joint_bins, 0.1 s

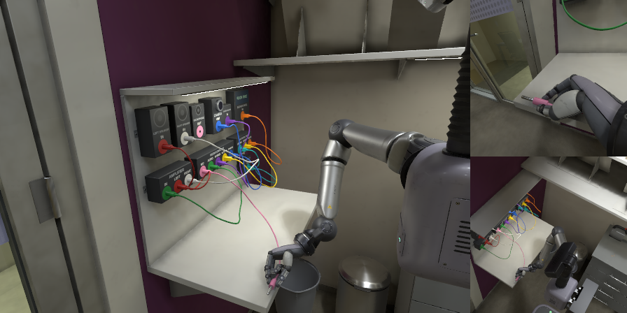R joints 101 48 23 126 124 -40 -157, 382 -32 11, 0 82 -57, 100 0 1, 3, tips 12 27 104, 13 49 106, 6 37 58, -9 34 52. Torso joints 801. Base. Camera 192 539 534, 43 -85 -30, -90 -44 -4

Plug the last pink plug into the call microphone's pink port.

135 128 124 132 130 129 128 2 128 127 129 128 129 129 128 128 127 128 128 127 128 128 128 128
